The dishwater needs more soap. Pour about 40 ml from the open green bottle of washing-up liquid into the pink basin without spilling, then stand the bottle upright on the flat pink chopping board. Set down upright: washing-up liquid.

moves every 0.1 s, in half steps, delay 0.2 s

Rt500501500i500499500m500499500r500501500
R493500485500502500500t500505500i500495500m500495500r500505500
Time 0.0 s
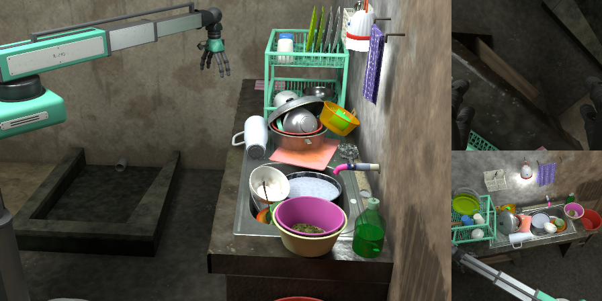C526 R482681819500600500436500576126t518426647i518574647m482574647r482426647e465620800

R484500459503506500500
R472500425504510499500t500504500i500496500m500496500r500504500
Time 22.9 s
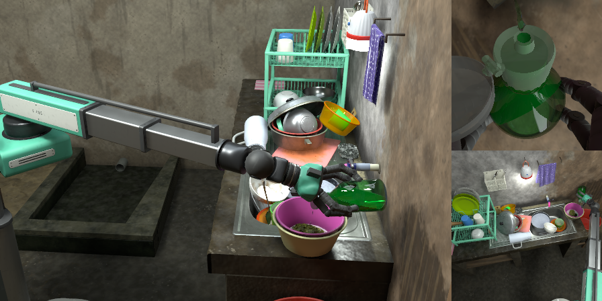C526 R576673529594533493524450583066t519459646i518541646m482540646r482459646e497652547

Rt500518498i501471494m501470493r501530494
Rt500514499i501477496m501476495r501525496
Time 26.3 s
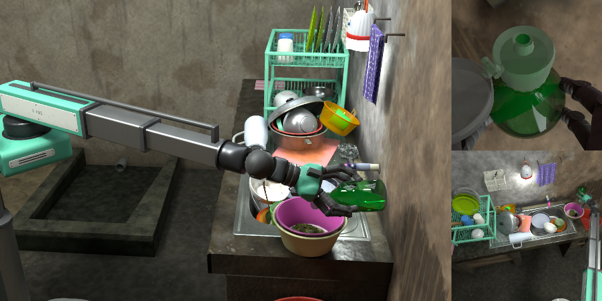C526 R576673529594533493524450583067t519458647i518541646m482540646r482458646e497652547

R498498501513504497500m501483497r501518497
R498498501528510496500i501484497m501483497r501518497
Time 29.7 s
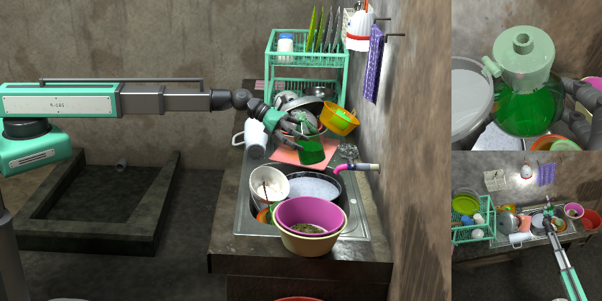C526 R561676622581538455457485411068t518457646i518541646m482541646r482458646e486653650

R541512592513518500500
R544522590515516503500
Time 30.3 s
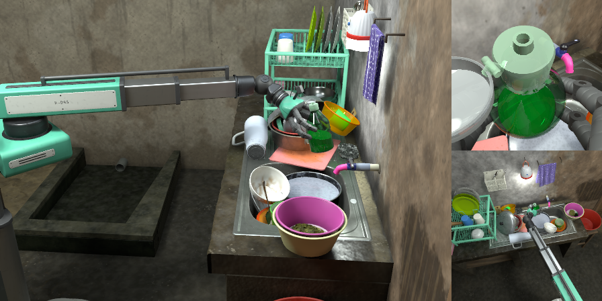C526 R574682653570547446440498420068t518457646i518541646m482541646r482458646e507653682

R509542551519502521500
R499526531511500514500
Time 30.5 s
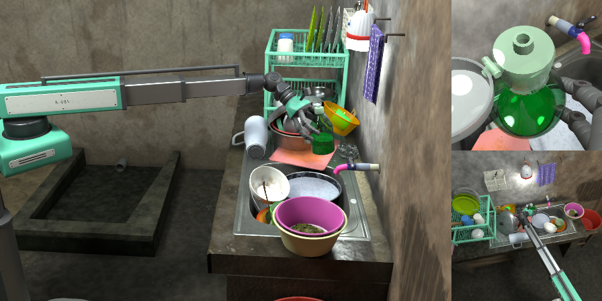C526 R578688661563558448436500423068t518457646i518541646m482541646r482458646e515653688

R494510512
R498502504
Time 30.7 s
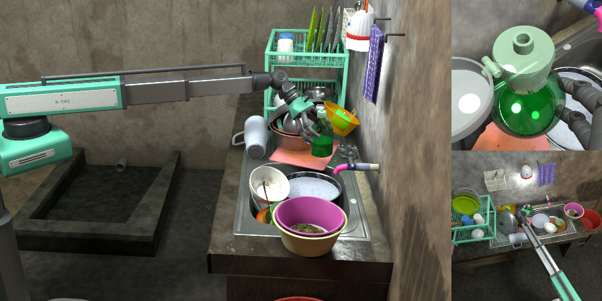C526 R579694668557566452435500424068t518457646i518541646m482541646r482458646e520653692

R500500500503500500500
hold
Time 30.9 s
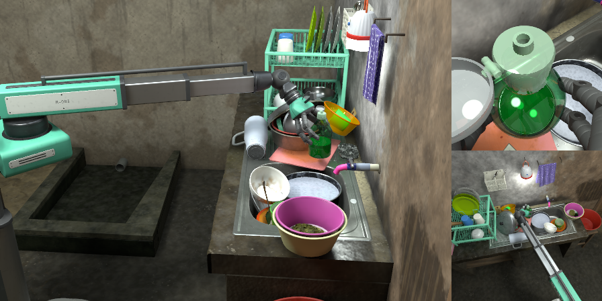C526 R579695669555569453435500424068t518457646i518541646m482541646r482458646e520653693

R499498498500500500500
hold
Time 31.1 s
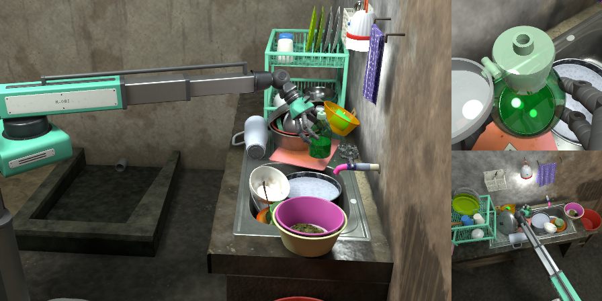C526 R579695669555569453435500424068t518457646i518541646m482541646r482458646e520652693

R498500501
hold
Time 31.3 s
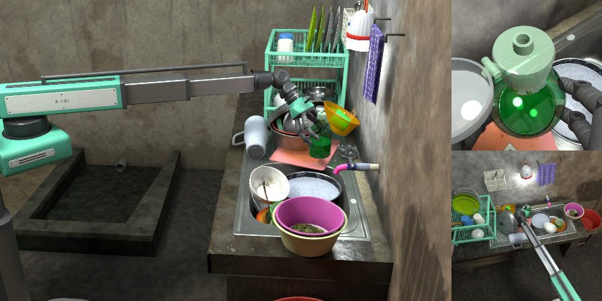C526 R579695669555569454435500424068t518457646i518541646m482541646r482458646e520652692

hold
R500502500
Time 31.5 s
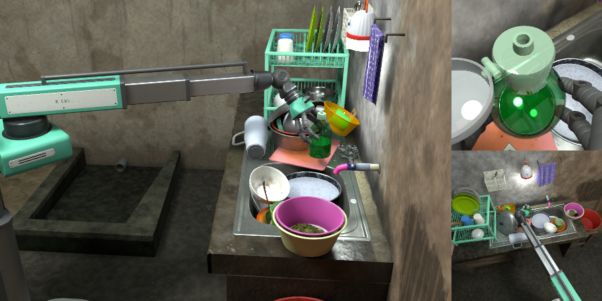C526 R579695669555569453435500424068t518457646i518541646m482541646r482458646e520652692

R500514500e500518503
R500530500e501532502
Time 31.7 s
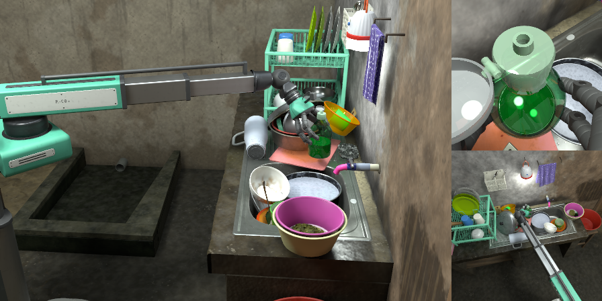C526 R579695669555569453435500424068t518457646i518541646m482541646r482458646e520652693

R500542500e500540500
R500542500e500544500
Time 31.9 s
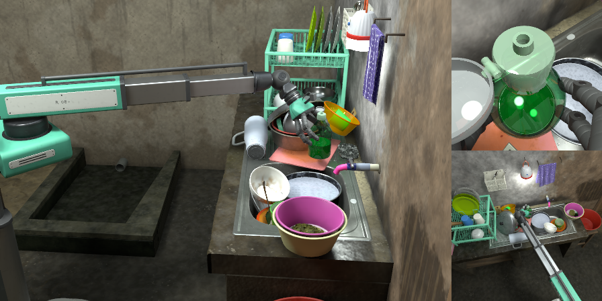C526 R579696669555569453435500424068t518457646i518541646m482541646r482458646e520654693

R500532500e498534501
R498514501e500516500
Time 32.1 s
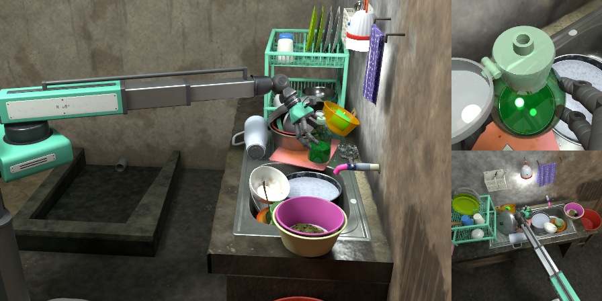C526 R579701669555569453435500424068t518457646i518541646m482541646r482458646e521658693

R497502500e500504500
hold
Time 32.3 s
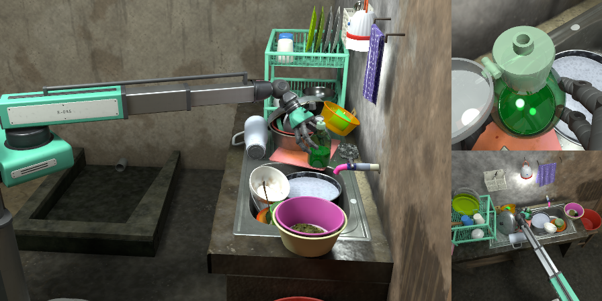C526 R579705669555569453435500424068t518457646i518541646m482541646r482458646e521662693

hold
R500500500500500500500
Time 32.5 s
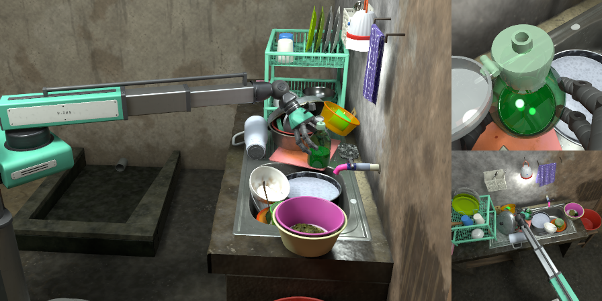C526 R579705669555569453435500424068t518457646i518541646m482541646r482458646e520663693

hold
hold
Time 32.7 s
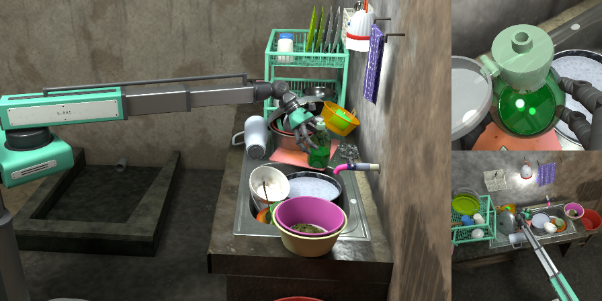C526 R579705669555569453435500424068t518457646i518541646m482541646r482458646e520663693

hold
Rt501509499i500485498m500484498r500517498
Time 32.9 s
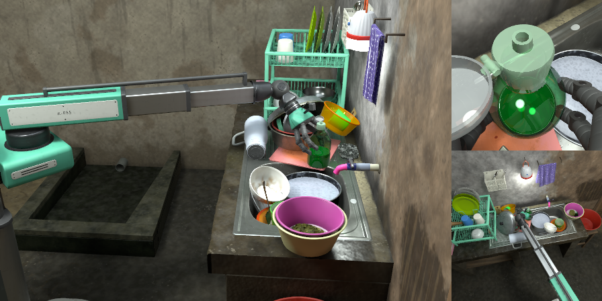C526 R579705669555569453435500424068t518457646i518541646m482541646r482458646e520663693

Rt500504500i500493500m500492500r500508500
Rt499500500i500500501m500501500r500500501
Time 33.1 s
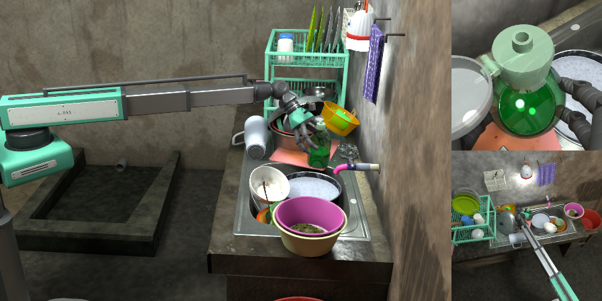C526 R579705669555569453435500424068t518457646i518541646m482541646r482458646e520663693

Rt499498500i500502500m500502500r500498500
Rt500498500i500502500m500502500r500498500
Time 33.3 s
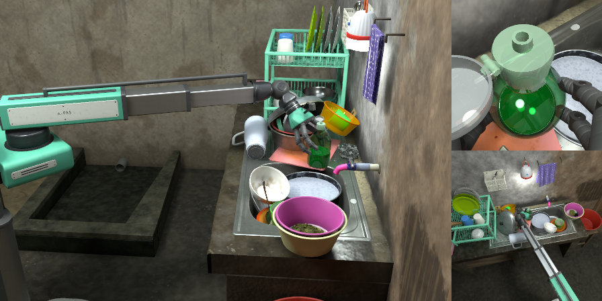C526 R579705669555569453435500424069t519457646i518542646m482541646r482458646e520663693

Rt500497500i500503500m500503500r500497500
Rt500492500i500509500m500510500r500492500
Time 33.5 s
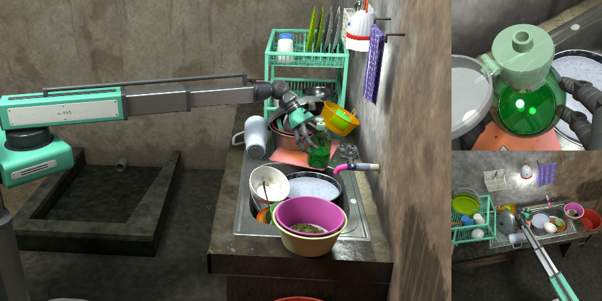C526 R579705669555569453435500424072t518455647i518543647m482543646r482456647e520663693

Rt500487500i500513500m500515500r500487500
Rt500491500m500512501
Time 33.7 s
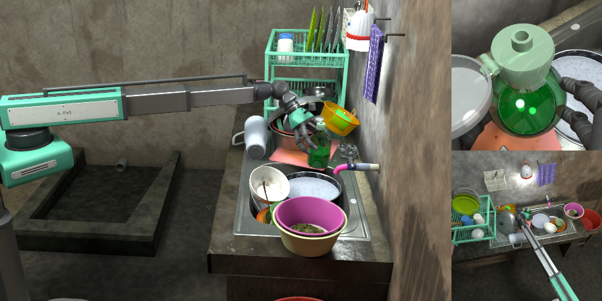C526 R579705669555569453435500424075t518454647i518545647m482544646r482455646e520663693

Rm500506500r500494500
hold
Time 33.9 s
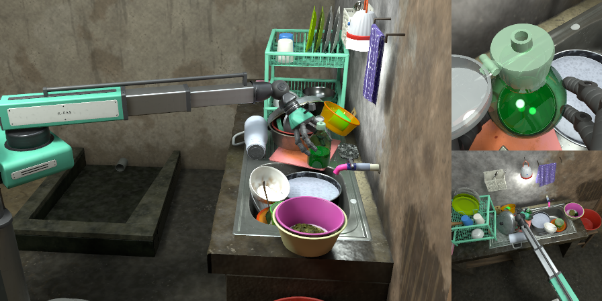C526 R579705669555569453435500424089t518447647i518551647m482552646r482449647e520663693

hold
hold
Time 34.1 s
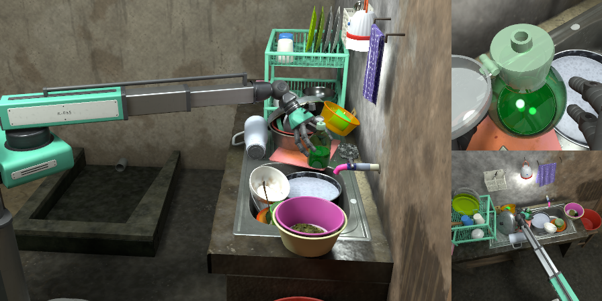C526 R579705669555569453435500424098t518443647i518557647m482558647r482443647e520663693

hold
hold
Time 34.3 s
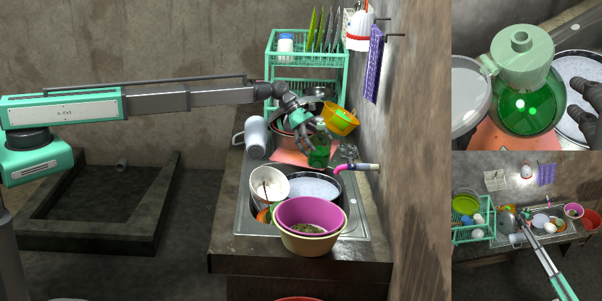C526 R579705669555569453435500424098t518443647i518557647m482557646r482443647e520663693

hold
hold
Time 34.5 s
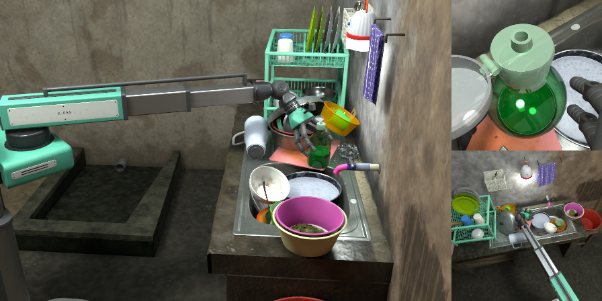C526 R579705669555569453435500424098t518443647i518557647m482557646r482443647e520663693

hold
hold
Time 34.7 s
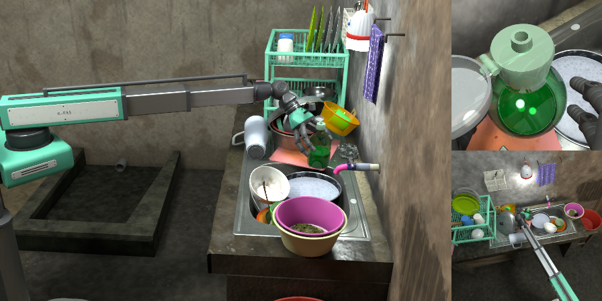C526 R579705669555569453435500424099t518443647i518557647m482557646r482443647e520663693

hold
hold
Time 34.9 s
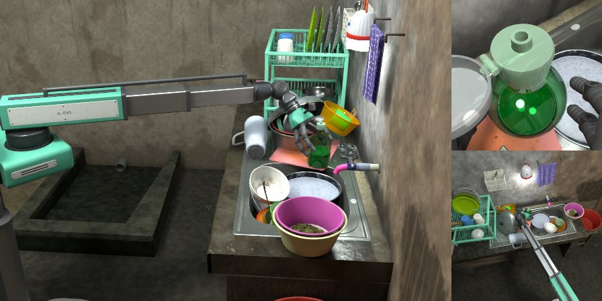C526 R579705669555569453435500424099t518443647i518557647m482557646r482443647e520663693

R498494501498500497500
R497482502493498491500
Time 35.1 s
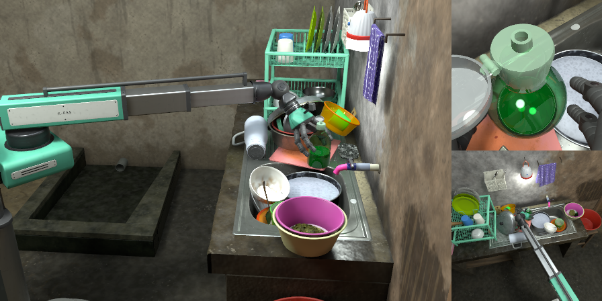C526 R579705669555569453435500424099t518443647i518557647m482557646r482443647e520663693

R492468506488494484500
R489458509484490479500
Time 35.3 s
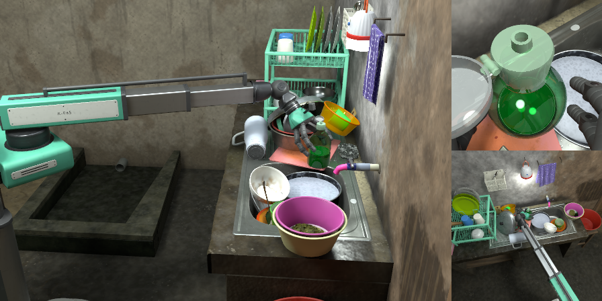C526 R579705669556568453435500424099t518443647i518557647m482557646r482443647e520663693

R483452511483488478500
R477450510483488478500
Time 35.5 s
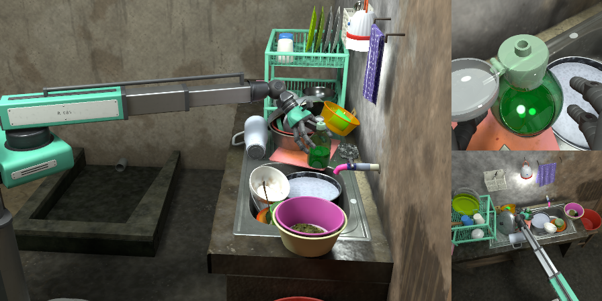C526 R578701670561563451437500422099t518443647i518557647m482557646r482443647e516663694

R471448512483488475500
R464446513483486475500
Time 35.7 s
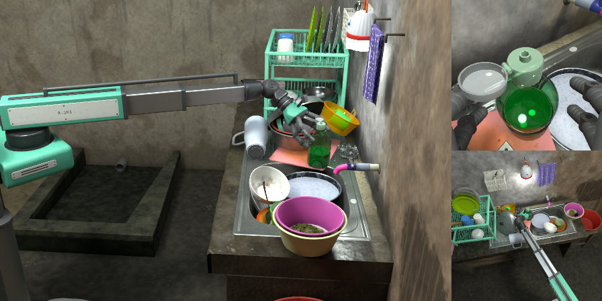C526 R577696671568554450441500420099t518443647i518557647m482557646r482443647e510663696

R455446514484484477500
R448448515486484475500
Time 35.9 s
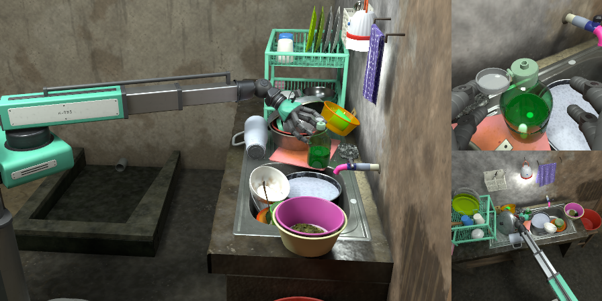C526 R574690672575544450444500417099t518443647i518557647m482557646r482443647e503663696

R450454514488486479500
R459466509491490485500
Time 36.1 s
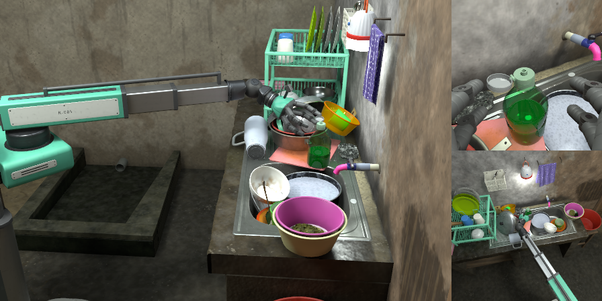C526 R569684674581534453450500414099t518443647i518557647m482557646r482443647e495663696

R475480507495494491500
hold
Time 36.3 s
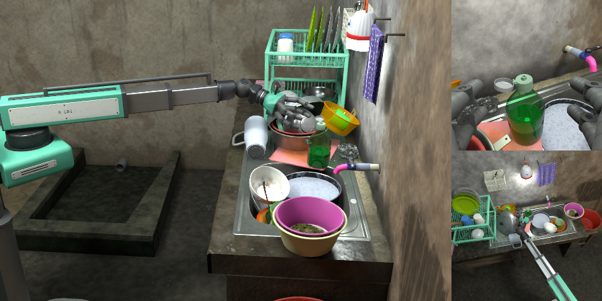C526 R563678676586525456455500411099t518443647i518557647m482557646r482443647e486663696

R500498500
hold
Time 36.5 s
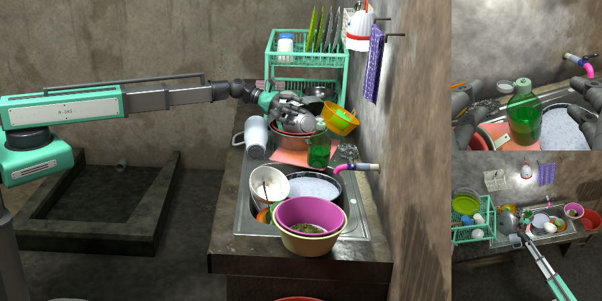C526 R560676676588521458457500410099t518443647i518557647m482557646r482443647e482663695

hold
hold
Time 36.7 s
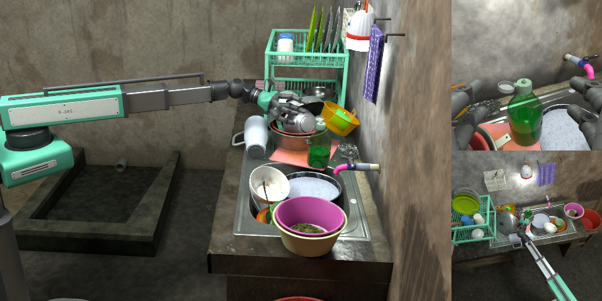C526 R560675676588521458457500410099t518443647i518557647m482557646r482443647e482663695

hold
hold
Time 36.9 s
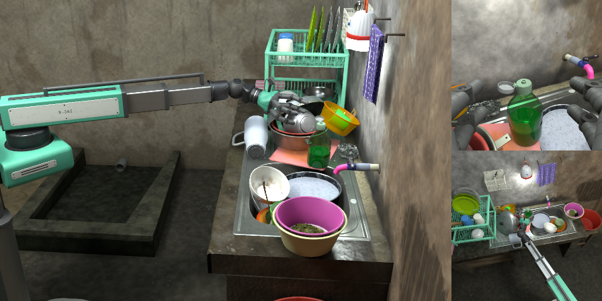C526 R560675676588521458457500410099t518443647i518557647m482557646r482443647e482663695

hold
hold
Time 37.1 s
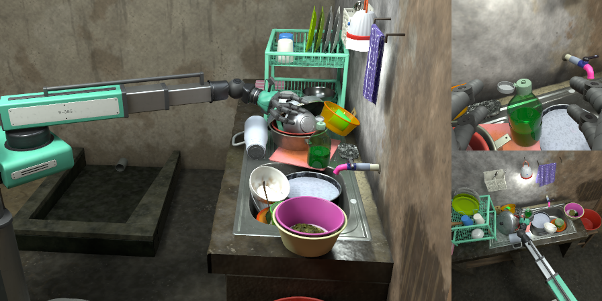C526 R560675676588521458457500410099t518443647i518557647m482557646r482443647e482663695

hold
hold
